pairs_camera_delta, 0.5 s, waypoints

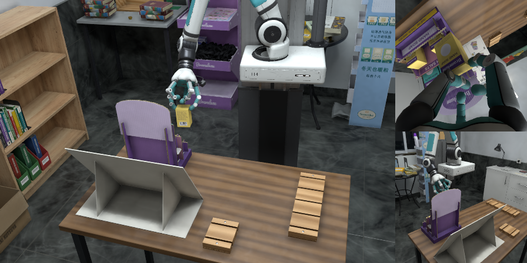R -59 -98 1640, -7 98 -16, -20 -17 -96, 31, tips 0 17 125, 31 -8 146, 16 22 108, -16 22 108, -31 -8 146. Base. Camera 1035, -6 -84 -54

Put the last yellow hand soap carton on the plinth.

position x=-83 y=+21 z=+65 rotation rx=-0.1 ry=+5.5 rz=+4.7 grip=+1 thumb thumb_x=+0 thumb_y=+0 thumb_z=+0 index index_x=-16 index_y=+2 index_z=-7 middle middle_x=+0 middle_y=+0 middle_z=+0 ring ring_x=+0 ring_y=+0 ring_z=+0 little little_x=+16 little_y=+1 little_z=-6 | base forward=+0 left=+0 turn_left=+0.0
